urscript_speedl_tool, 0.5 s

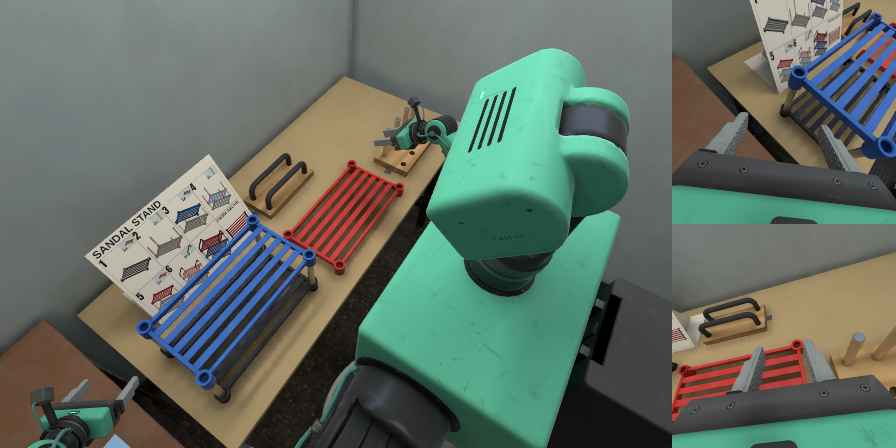R 148 845 935, -71 55 45, 58 8 81, 50. L -467 838 187, -3 65 76, 100 -1 6, 90. Base. Camera 1074, 0 82 58, 100 0 0

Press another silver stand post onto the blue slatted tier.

speedl(in_tool([-0.090, 0.188, 0.047, -0.32, -0.07, 0.07]), a=5) # right
rq_move(139) # right
speedl(in_tool([-0.004, -0.002, -0.001, 0.01, 0.00, -0.01]), a=5) # left
rq_move(47) # left
set_base([0.000, 0.000, 0.000])
